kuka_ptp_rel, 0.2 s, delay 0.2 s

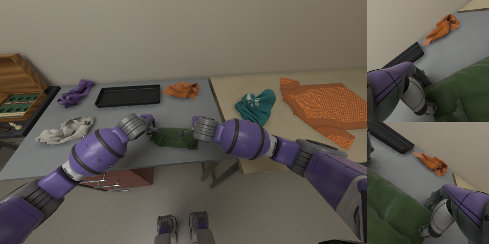R joints 57 36 -70 115 10 -83 77, 444 -91 817, 0 0 -100, 99 -12 0, 44, tips 15 17 124, 24 76 125, 6 76 125, -10 40 66. L joints 45 35 -49 111 11 -76 55, 472 124 817, 0 0 -100, -100 -1 0, 40, tips 15 -19 124, 24 -74 125, 7 -73 125, -10 -40 67. Torso joints 465. Base. Head -5 55. Camera 142 -6 1342, 57 -5 -82, -9 -100 0

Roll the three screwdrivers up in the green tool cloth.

R: GRIP(30.4)
R: SET_thumb({thumb_x 0.0, thumb_y 1.0, thumb_z 0.0})
R: SET_index({index_x 0.0, index_y -3.1, index_z 0.0})
R: SET_middle({middle_x 0.0, middle_y -3.0, middle_z 0.0})
L: GRIP(26.8)
L: SET_thumb({thumb_x 0.0, thumb_y -0.9, thumb_z 0.0})
L: SET_index({index_x 0.0, index_y 3.0, index_z 0.0})
L: SET_middle({middle_x 0.0, middle_y 3.0, middle_z 0.0})
